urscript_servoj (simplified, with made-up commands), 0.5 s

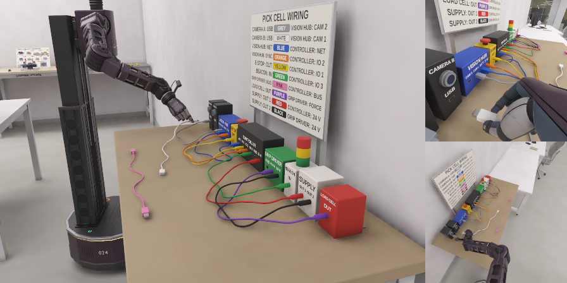R joints 22 65 -52 88 7 -49 142, 501 -447 66, 57 15 -81, 26 -97 0, 5, tips 14 28 104, 13 53 105, 5 38 53, -8 36 47, -18 35 43. Torso joints 802. Base. Camera 521 -1882 417, 5 95 -30, 100 -5 -2
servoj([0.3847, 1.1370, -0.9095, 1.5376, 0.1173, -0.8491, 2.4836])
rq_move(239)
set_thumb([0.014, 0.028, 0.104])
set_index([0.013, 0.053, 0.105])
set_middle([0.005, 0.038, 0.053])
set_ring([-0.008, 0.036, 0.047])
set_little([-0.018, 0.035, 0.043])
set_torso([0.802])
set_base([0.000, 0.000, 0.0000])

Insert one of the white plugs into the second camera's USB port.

servoj([0.4293, 1.0882, -0.9082, 1.4811, 0.1362, -0.8526, 2.4324])
rq_move(255)
set_thumb([0.015, 0.035, 0.102])
set_index([0.014, 0.045, 0.103])
set_ring([-0.009, 0.036, 0.047])
set_little([-0.018, 0.034, 0.043])
set_base([0.000, 0.000, -0.0002])
